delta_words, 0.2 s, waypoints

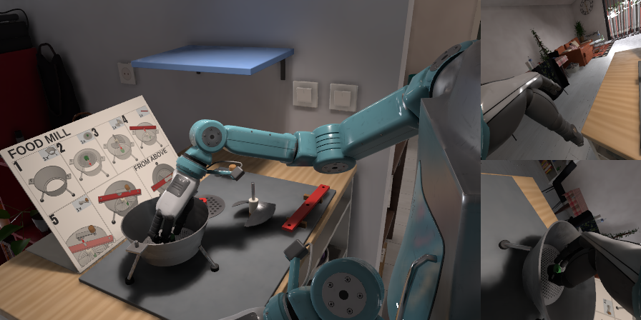R -172 473 643, -27 96 13, -49 -2 -87, 23, tips 15 25 125, 21 62 126, 4 64 125. L -74 435 308, -37 90 22, 89 27 38, 96, tips 15 12 123, 21 -106 124, 4 -106 125. Base. Camera 550, -2 43 90, 100 6 0

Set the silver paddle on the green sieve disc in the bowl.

R right 12 up 31 away 7 tipaway 1 tipleft 1 open 24t500487500i500517499m500514500 L right 0 B500500500
